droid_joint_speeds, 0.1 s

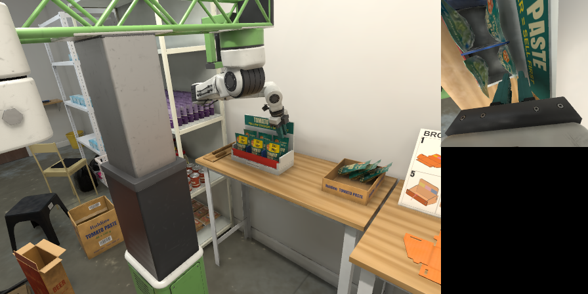R joints -78 77 101 126 -59 -76 45, 711 74 181, 34 -2 -94, 94 -9 34, 18. Torso joints 564. Base. Camera -354 -544 631, 65 66 -38, 68 -73 -9

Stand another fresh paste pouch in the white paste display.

[0.67, 0.18, -0.09, 0.08, -0.36, -0.34, 0.03, 0.81, 0.003, 0.000, 0.000, 0.00]
